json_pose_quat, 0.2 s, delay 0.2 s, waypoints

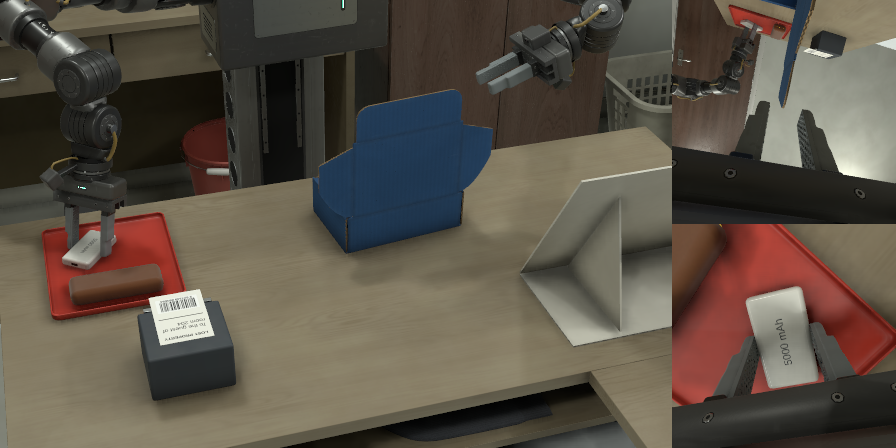R 507 -511 21, 20 -17 -97, -66 -75 0, 52. L 641 142 271, 4 -95 -31, 100 5 0, 30. Base. Camera 2052 -632 1045, -79 28 -55, 34 94 0
{"right": {"position": [0.507, -0.511, 0.021], "rotation": [0.045, 0.928, -0.348, 0.123], "gripper": 0.052}, "left": {"position": [0.641, 0.142, 0.271], "rotation": [0.426, 0.559, 0.584, -0.407], "gripper": 0.030}, "base": [0.000, 0.000, 0.000]}

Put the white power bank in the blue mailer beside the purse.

{"right": {"position": [0.507, -0.512, 0.042], "gripper": 0.048}, "left": {"position": [0.641, 0.143, 0.271], "rotation": [0.424, 0.563, 0.583, -0.405]}}
